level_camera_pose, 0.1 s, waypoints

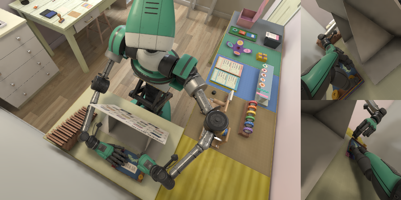R -160 965 165, 35 93 -15, 83 -38 -42, 30, tips 55 104 75, 26 143 97, 2 153 102, -19 145 98, -40 123 85. L 22 885 116, -5 99 12, 78 12 -62, 32, tips 19 -24 124, 24 -70 125, 6 -70 125, -10 -40 66, -21 -39 60. Base. Camera 1739, 5 87 49, 100 -5 0
R460741291535593485583462458030t500500500i500500500m500500500r500500500l500500500 L505721279495599512578512438032t500500500i500500500m500500500r500500500l500500500 B500500500

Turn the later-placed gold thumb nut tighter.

R459746292529595491584470455015i502498503m493478518r504490510 L501722277495599512578512438032t494501500r500500499 B500500499
